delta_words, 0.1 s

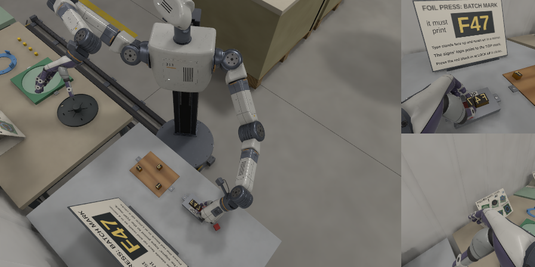R -493 823 640, -10 67 -74, -99 -9 5, 96, tips 15 -12 123, 21 106 124, 4 106 125, -13 107 122, -28 104 102. L 53 1212 327, -41 84 34, 65 1 76, 10, tips 15 -29 124, 15 -63 125, 6 -45 63, -10 -43 56, -22 -42 51. Base. Camera 1251, 4 86 50, 100 -5 0

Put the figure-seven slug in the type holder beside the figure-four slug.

R right 0 L left 2 down 4 away 1 tipaway 0 close 10t501490497i502511496m500500500r500500500l500500500 B500500500
